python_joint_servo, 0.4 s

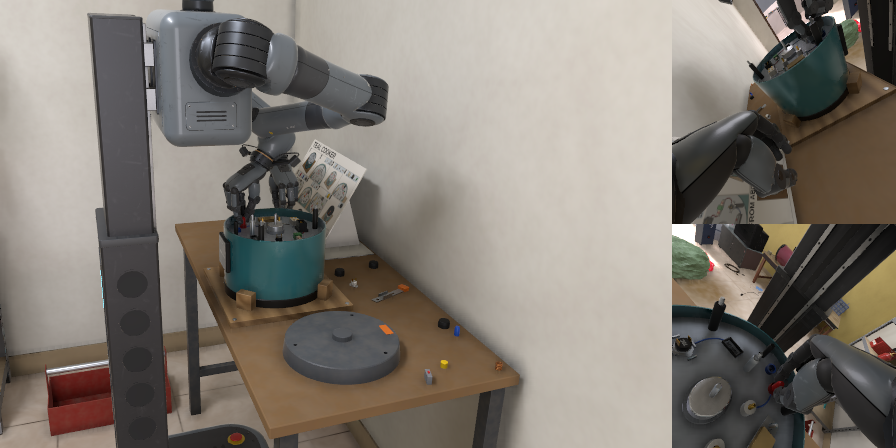R joints 76 4 -96 104 108 -69 -89, 168 124 186, -3 1 -100, -97 -25 2, 0, tips 16 36 123, 24 56 125, 6 45 64, -14 42 56. L joints -1 91 -40 117 116 -36 -81, 331 330 133, 0 0 -100, -17 99 0, 22, tips 17 -28 123, 25 -66 124, 6 -66 124, -13 -41 67. Torso joints 767. Base. Camera -178 -1300 682, 37 87 -33, 93 -37 5
right.servo_j([1.330, 0.074, -1.674, 1.818, 1.885, -1.208, -1.547])
right.gripper.move(0.000)
right.move_thumb(0.016, 0.036, 0.123)
right.move_index(0.024, 0.056, 0.125)
right.move_middle(0.006, 0.045, 0.064)
right.move_ring(-0.014, 0.042, 0.056)
left.servo_j([-0.022, 1.580, -0.699, 2.048, 2.024, -0.635, -1.419])
left.gripper.move(0.022)
left.move_thumb(0.017, -0.028, 0.123)
left.move_index(0.025, -0.066, 0.124)
left.move_middle(0.006, -0.066, 0.124)
left.move_ring(-0.013, -0.041, 0.067)
torso.move(0.767)
base.move(0.000, 0.000, 0.000)

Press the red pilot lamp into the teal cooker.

right.servo_j([1.327, 0.071, -1.677, 1.813, 1.882, -1.207, -1.550])
right.move_thumb(0.017, 0.040, 0.122)
right.move_index(0.023, 0.052, 0.124)
right.move_ring(-0.013, 0.042, 0.056)
